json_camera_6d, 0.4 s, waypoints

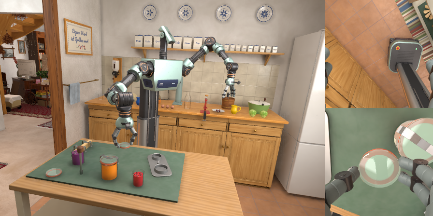R -195 183 1022, -5 97 24, -91 5 -40, 50, tips 0 -34 145, 12 34 146, -12 33 147. L 542 -101 1628, -5 97 24, -74 12 -66, 126, tips 0 75 145, 12 -74 147, -12 -74 147. Base. Camera 604, 5 -97 -24
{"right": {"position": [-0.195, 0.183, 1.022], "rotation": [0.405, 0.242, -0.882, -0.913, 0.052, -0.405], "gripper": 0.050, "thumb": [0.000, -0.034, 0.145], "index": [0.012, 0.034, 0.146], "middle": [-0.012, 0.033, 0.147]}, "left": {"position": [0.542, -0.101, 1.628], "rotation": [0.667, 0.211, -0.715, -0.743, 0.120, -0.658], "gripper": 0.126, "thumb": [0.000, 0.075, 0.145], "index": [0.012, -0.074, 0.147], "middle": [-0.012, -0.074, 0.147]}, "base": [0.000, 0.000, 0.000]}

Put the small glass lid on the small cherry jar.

{"right": {"position": [-0.194, 0.177, 1.027], "rotation": [0.406, 0.238, -0.883, -0.913, 0.050, -0.406], "gripper": 0.035, "thumb": [0.000, -0.023, 0.143], "index": [0.012, 0.025, 0.145], "middle": [-0.012, 0.024, 0.145]}, "left": {"position": [0.543, -0.102, 1.634], "rotation": [0.667, 0.209, -0.716, -0.744, 0.117, -0.658], "gripper": 0.126, "thumb": [0.000, 0.075, 0.145], "index": [0.012, -0.074, 0.147], "middle": [-0.012, -0.074, 0.147]}, "base": [0.044, -0.059, 0.114]}
